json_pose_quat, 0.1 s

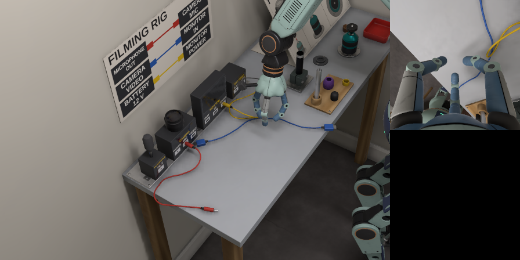R 424 113 85, 5 29 -96, -7 -95 -29, 37, tips 0 -27 146, 23 13 147, -23 13 146. Base. Camera 233 1287 1309, 24 -64 -73, -96 -25 -9
{"arm": {"position": [0.424, 0.113, 0.085], "rotation": [0.147, -0.988, 0.037, -0.020], "gripper": 0.037, "thumb": [0.000, -0.027, 0.146], "index": [0.023, 0.013, 0.147], "middle": [-0.023, 0.013, 0.146]}, "base": [0.000, 0.000, 0.000]}

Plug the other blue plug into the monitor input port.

{"arm": {"position": [0.410, 0.108, 0.084], "rotation": [0.155, -0.984, -0.084, 0.020]}}
